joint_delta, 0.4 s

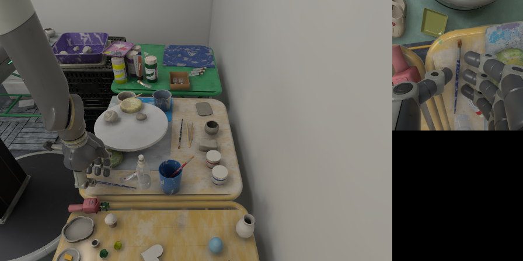R joints 25 44 0 128 25 11 -135, 418 -138 621, 1 8 -100, 17 98 9, 14, tips 0 -20 176, 30 18 178, 0 17 178, -30 17 178. Torso joints 645. Camera 685 -603 1254, 7 73 -68, 100 -4 6

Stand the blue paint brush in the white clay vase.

R512525513493505476503501t500500500i500500500m500500500r500500500
